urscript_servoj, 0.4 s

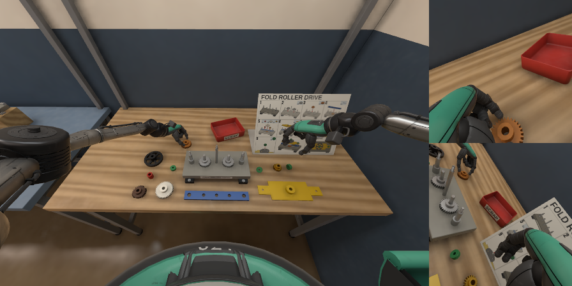R joints 100 85 -113 116 88 -41 -5, 434 -296 197, -1 0 -100, 82 57 -1, 46, tips 15 16 124, 24 77 126, 6 77 125, -10 40 66, -22 39 60. L joints 73 32 -109 53 135 -20 -14, 614 160 34, -9 -42 -91, -98 19 1, 24, tips 15 -20 124, 15 -74 126, 7 -44 74, -10 -40 66, -21 -39 59. Torso joints 369. Base. Head 0 47. Camera 90 0 605, 66 0 -75, 0 -100 0
servoj([1.7427, 1.4831, -1.9639, 2.0257, 1.5295, -0.7084, -0.0922]) # right
rq_move(132) # right
set_thumb([0.015, 0.016, 0.124]) # right
set_index([0.024, 0.077, 0.126]) # right
set_middle([0.006, 0.077, 0.125]) # right
set_ring([-0.010, 0.040, 0.066]) # right
set_little([-0.022, 0.039, 0.060]) # right
servoj([1.2682, 0.5578, -1.9040, 0.9213, 2.3477, -0.3463, -0.2385]) # left
rq_move(191) # left
set_thumb([0.015, -0.020, 0.124]) # left
set_index([0.015, -0.074, 0.126]) # left
set_middle([0.007, -0.044, 0.074]) # left
set_ring([-0.010, -0.040, 0.066]) # left
set_little([-0.021, -0.039, 0.059]) # left
set_torso([0.369])
set_base([0.000, 0.000, 0.0000])
set_head([0.0005, 0.8212])

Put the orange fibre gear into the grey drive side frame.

rq_move(133) # right
set_little([-0.021, 0.039, 0.060]) # right
servoj([1.2431, 0.5487, -1.8808, 0.8970, 2.3501, -0.3474, -0.2625]) # left
set_base([0.000, 0.000, -0.0002])
set_head([0.0006, 0.8188])
